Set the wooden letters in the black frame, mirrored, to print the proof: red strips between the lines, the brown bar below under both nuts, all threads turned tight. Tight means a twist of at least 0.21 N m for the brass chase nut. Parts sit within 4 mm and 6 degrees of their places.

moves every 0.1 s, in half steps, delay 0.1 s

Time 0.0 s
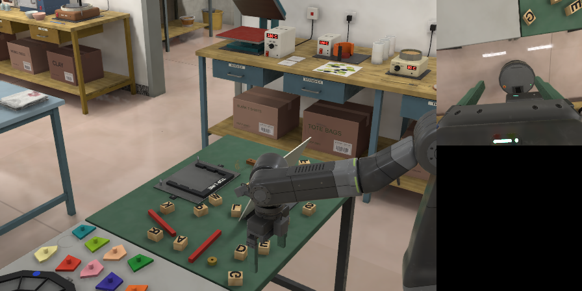C526 R525704500500600500563500578110e601609461

hold
R500494500
R500482500e500482500
R502466500e500464500
R502452500e502456500
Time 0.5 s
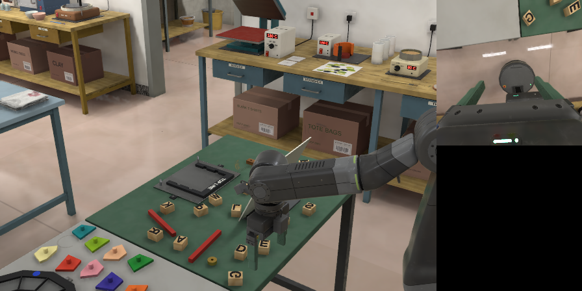C526 R525701500500600500563500578110e601608461

R502448500e504458499
R502452499e502458499
R500456498e500458500
R500460500e498458500
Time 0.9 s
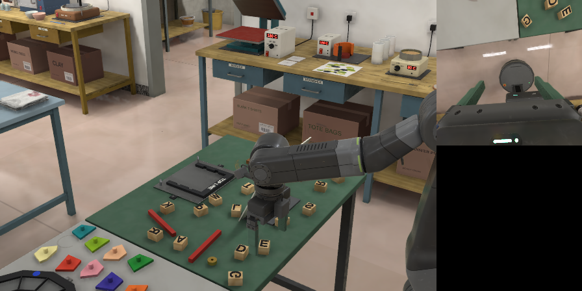C526 R526691500500600500563500578110e602598460

R500464500e498458501
R502474500e496460501
R502488500
hold
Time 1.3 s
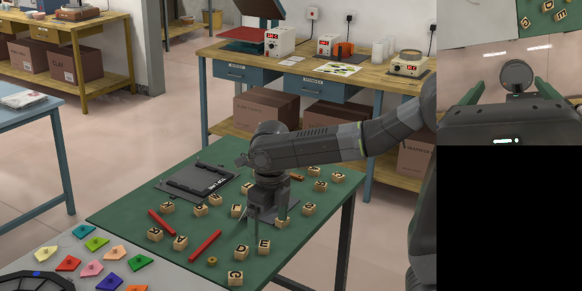C526 R525684500500600500563500578110e601589461

hold
hold
hold
R507498506501502502500
R517498514503504505500
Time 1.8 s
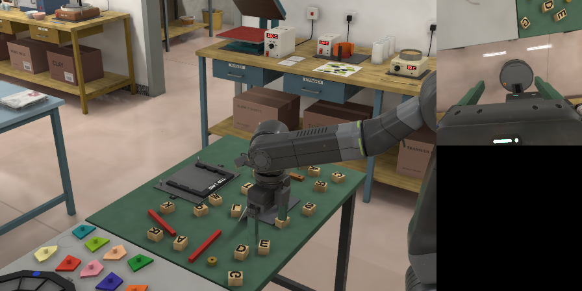C526 R525684500500600500563500578110e601589461

R542498537508512510500
R568498560515518516500
R590498578520524519500
R599498586522528520500
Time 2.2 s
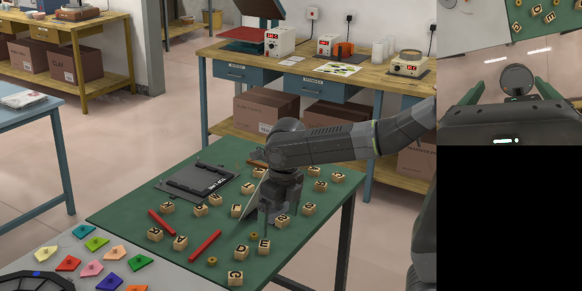C526 R534684508493600506569500572110e609588458

R603498591524528518500
R605496593526528519500
R605496593529528517500
R605496593529530515500
